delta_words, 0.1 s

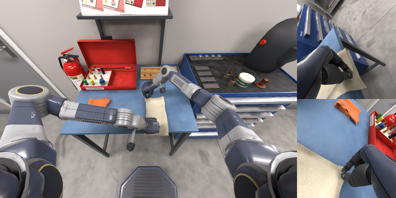R -6 591 476, 0 100 0, -100 0 6, 0, tips 14 41 124, 16 52 126, 6 45 63, -10 43 56, -22 42 51. L 16 593 227, 0 98 17, -100 0 -1, 0, tips 15 -42 126, 16 -54 126, 7 -45 63, -10 -43 56, -22 -42 51. Base. Head 0 52. Camera 1470, 0 79 61, 100 0 0

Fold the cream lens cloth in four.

R left 2 down 5 away 1 tipaway 0 open 1t503511496i502489496m500499500r500499500l500500501 L left 2 down 4 near 1t500487496i502515494m500500500r500500500l500500500
